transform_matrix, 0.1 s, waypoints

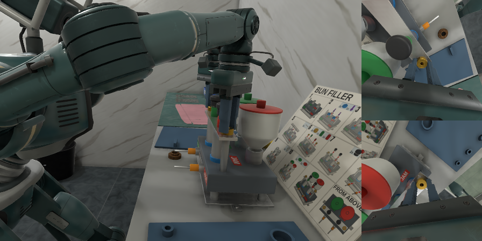R 510 -126 188, -1 0 -100, -60 -80 1, 25. L 510 106 188, 1 2 -100, -67 74 1, 25. Base. Camera 394 -633 330, 2 97 -26, 100 -1 5
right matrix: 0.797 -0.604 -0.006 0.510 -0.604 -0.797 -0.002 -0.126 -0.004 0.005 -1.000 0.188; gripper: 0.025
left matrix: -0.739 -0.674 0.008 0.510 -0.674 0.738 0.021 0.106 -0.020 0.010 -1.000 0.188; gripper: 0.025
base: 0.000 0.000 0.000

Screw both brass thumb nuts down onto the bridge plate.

right matrix: 0.388 -0.922 -0.002 0.510 -0.922 -0.388 -0.006 -0.128 0.005 0.004 -1.000 0.189; gripper: 0.021
left matrix: -0.979 -0.206 -0.007 0.507 -0.206 0.978 0.020 0.107 0.002 0.021 -1.000 0.188; gripper: 0.020
base: -0.001 0.000 0.000
